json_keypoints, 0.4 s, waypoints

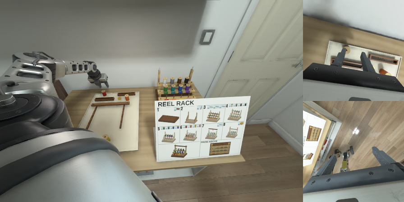R 386 -314 264, 0 0 -100, 0 -100 0, 110. L 364 748 105, 30 28 -91, 70 -71 0, 46. Base. Head 40 43. Camera 103 53 549, 56 47 -68, 64 -77 0
{"right": {"points": [386.4, -314.4, 384.0, 386.6, -249.3, 264.1, 386.4, -379.3, 264.0]}, "left": {"points": [328.4, 714.2, 214.4, 386.8, 725.0, 105.1, 340.9, 771.8, 104.8]}, "base": [0.0, 0.0, 0.000], "head": [0.698, 0.751]}

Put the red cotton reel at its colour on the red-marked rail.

{"right": {"points": [386.6, -314.4, 383.9, 386.7, -249.4, 263.9, 386.5, -379.4, 263.9]}, "left": {"points": [314.2, 734.0, 194.1, 372.8, 746.1, 85.0, 326.8, 792.9, 85.3]}}
